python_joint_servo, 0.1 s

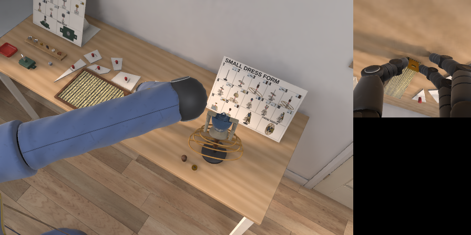R joints 0 92 -47 104 -33 -25 35, 450 -796 793, 21 -25 -95, 49 86 -12, 33, tips 0 -19 177, 15 46 178, -15 25 179. Torso joints 856. Base. Camera -327 -639 2087, 50 -17 -85, -32 -95 0
arm.servo_j([-0.003, 1.603, -0.825, 1.815, -0.573, -0.437, 0.609])
arm.gripper.move(0.033)
arm.move_thumb(0.000, -0.019, 0.177)
arm.move_index(0.015, 0.046, 0.178)
arm.move_middle(-0.015, 0.025, 0.179)
torso.move(0.856)
base.move(0.000, 0.000, 0.000)

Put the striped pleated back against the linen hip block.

arm.servo_j([-0.003, 1.602, -0.825, 1.815, -0.574, -0.441, 0.608])
arm.gripper.move(0.017)
arm.move_thumb(0.000, -0.017, 0.177)
arm.move_index(0.015, 0.047, 0.179)
arm.move_middle(-0.015, 0.012, 0.178)
